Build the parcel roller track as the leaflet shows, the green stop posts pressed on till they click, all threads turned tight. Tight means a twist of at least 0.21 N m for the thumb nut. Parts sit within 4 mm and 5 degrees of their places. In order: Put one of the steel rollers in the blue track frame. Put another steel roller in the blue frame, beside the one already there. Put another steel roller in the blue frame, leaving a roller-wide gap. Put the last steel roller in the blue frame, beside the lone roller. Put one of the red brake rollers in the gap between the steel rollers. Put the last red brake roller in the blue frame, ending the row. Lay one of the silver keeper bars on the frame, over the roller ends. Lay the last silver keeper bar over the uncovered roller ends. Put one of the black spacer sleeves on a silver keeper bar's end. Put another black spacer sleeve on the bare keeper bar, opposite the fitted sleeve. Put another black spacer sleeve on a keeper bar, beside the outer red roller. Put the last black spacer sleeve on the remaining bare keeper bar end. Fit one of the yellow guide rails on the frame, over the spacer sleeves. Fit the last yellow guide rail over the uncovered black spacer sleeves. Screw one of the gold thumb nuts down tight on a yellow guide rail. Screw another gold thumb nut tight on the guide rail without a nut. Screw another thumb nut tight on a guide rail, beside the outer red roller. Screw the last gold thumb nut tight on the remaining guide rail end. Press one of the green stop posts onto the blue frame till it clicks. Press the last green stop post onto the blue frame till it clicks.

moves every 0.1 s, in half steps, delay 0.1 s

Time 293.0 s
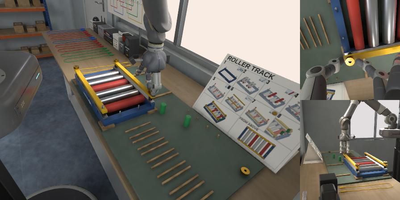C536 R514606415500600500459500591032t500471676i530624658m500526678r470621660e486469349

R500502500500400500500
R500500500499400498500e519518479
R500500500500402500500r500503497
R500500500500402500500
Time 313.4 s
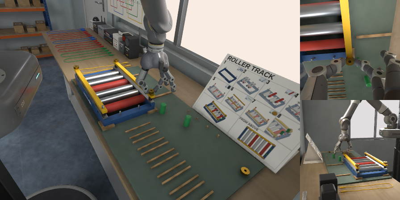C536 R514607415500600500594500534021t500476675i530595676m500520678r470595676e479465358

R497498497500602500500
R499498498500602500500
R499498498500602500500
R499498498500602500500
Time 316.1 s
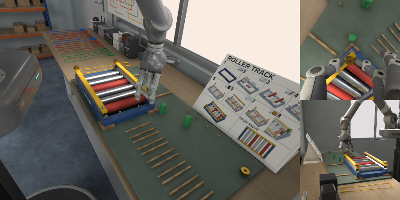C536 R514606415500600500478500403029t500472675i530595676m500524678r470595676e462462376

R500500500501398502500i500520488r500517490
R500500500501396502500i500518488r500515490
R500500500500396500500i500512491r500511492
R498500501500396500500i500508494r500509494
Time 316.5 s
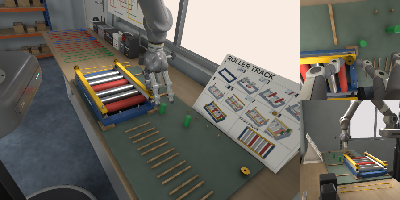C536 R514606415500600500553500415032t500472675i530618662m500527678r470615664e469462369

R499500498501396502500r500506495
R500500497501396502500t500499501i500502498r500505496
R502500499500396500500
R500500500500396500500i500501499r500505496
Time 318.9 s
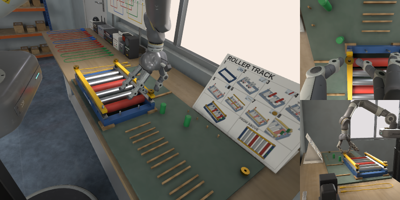C536 R514606415500600500417500444033t500470676i530616665m500527678r470625657e497480336

R498500501500494500500i500506495
hold
Ri500505496
Ri500505496
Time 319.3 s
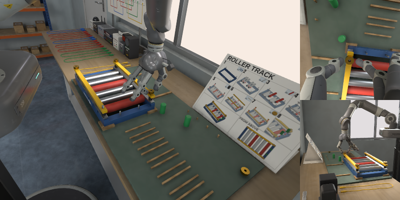C536 R514606415500600500422500438033t500470676i530618663m500527678r470625657e499483334

R500500500i500505496
R500502500i500503497
hold
hold
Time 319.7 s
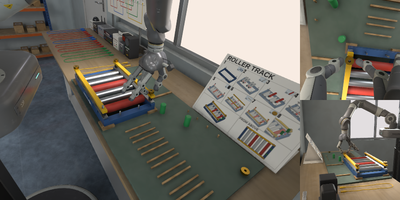C536 R514607415500600500421500438033t500470676i530623658m500527678r470625657e499483334

Rt500502500i500501499m500499500
R500500500500502500500t500506500m500495500
hold
R500500500500502500500t500506500m500495500
R500498500500506500500t500501500m500495500
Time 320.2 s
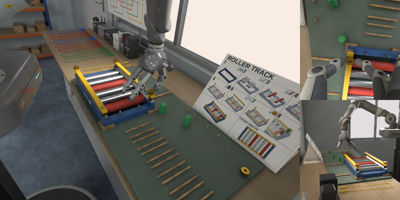C536 R514607415500600500421500439026t500474676i530624657m500523678r470625657e499483334

R499498498500522500500t500502499m500499499
R499500498500542500500t500507497i500498502m500491496r500497503
R500500500500566500500t500513495i500493506m500483493r500493506e486480520
R500500500500586500500t500516494m500479492r500493506
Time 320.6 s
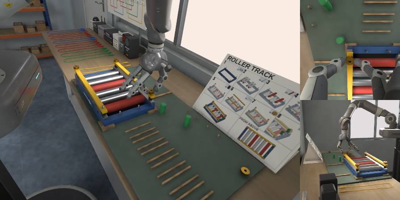C536 R514607415500600500411500454022t500476676i530624657m500521678r470625657e498482334

R500500500500596500500i500492506r500492506
R499500498500596500500t500514495i500492506r500492506
R499500498500596500500i500492506r500492506
R499500498500596500500i500492505r500492505e491488511
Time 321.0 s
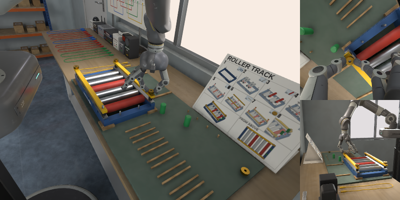C536 R514607415500600500402500522019t500477675i530615665m500520677r470615665e495478339

R499500498500596500500i500492505r500492505
R500500497500596500500i500492505r500492505
R499500498500598500500i500492505r500492505
R499500498500600500500
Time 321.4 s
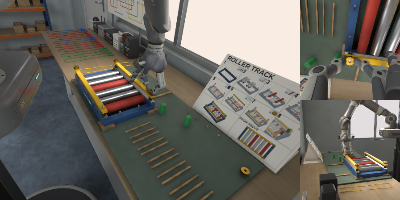C536 R514607415500600500443500582019t500478675i530605671m500520677r470605671e492474342

R499500498501600502500e489490515
R499500498501602502500
R499500498500602500500
R499500498498602501500
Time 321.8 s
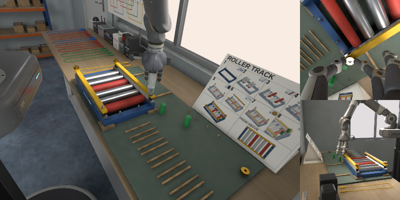C536 R514607415500600501518499598019t500478675i530600675m500520677r470600675e489471346

R499500498498602501500e484488519
R500500497500602500500
R500502497500574500500
R499502498500532500500
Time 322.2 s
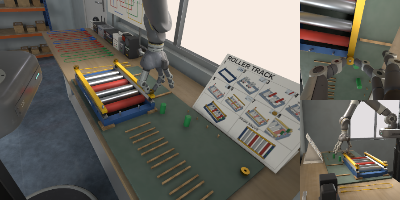C536 R514606415500600500582500557019t500478675i530599675m500521678r470600675e485468351

Rt500506498i500500499m500486495r500501499
Rt500500501i500503498m500495498r500503498
R500500500500500500500t500499501i500505497m500495499r500505497
Rt500500501i500506497m500494498r500505497
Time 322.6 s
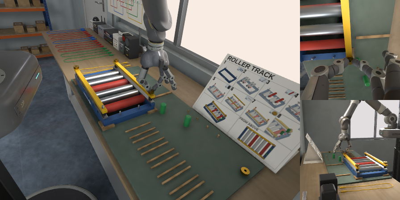C536 R514605416500600501589500545007t500485672i530600674m500516676r470600674e484467352

Rt500501500m500493498
Rt500502500m500492497
Rt500503499i500499500m500491496
R500500500500500500500m500490496r500498501
Rt500504499i500498501m500488496r500497501
Rt500505498i500497501m500487495r500496502
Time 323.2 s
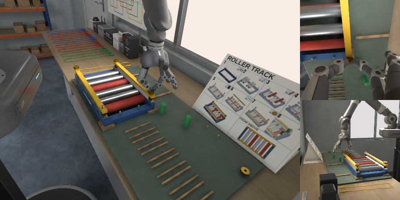C536 R514605416500600500590500544006t500485673i530604672m500515676r470604672e483467352

Ri500496502m500487494r500496502
R499502498i500498501m500487494r500498501
R498508494500498500500t500500499i500507496m500494497r500507496
R496512493498496501500t500492501i500516490m500505500r500516490
R496512493498496501500t500487503i500516490m500511502r500516490
R498512494498486501500t500485504i500514490m500512503r500515489
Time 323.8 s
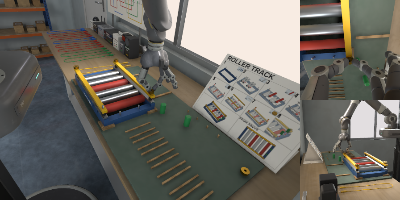C536 R514605416500600501589499546007t500485672i530608669m500515676r470608669e484467352

R499514496498454501500t500484504i500511492m500513503r500511491
R500516497500426500500t500492502m500513504
R502516499500414500500t500498500m500510503
R500506500500422500500t500501500m500501501
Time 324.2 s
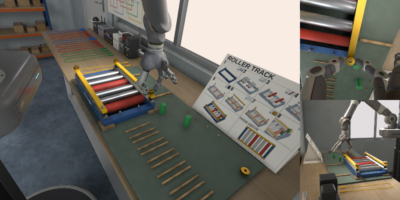C536 R514608415500600500570500572034t500470676i530623658m500528678r470623658e486469350

R499502498500456500500m500497499
Rt500502500m500495499
hold
R500498500
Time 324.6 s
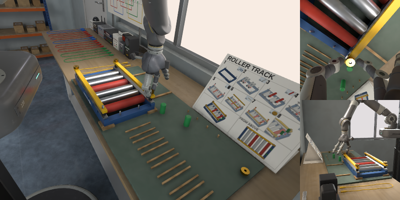C536 R514608415500600500539500592034t500471676i530624657m500528678r470624657e488471348

hold
Rt500502500m500498500
Rt500505500m500495500
Rt500505500m500495500
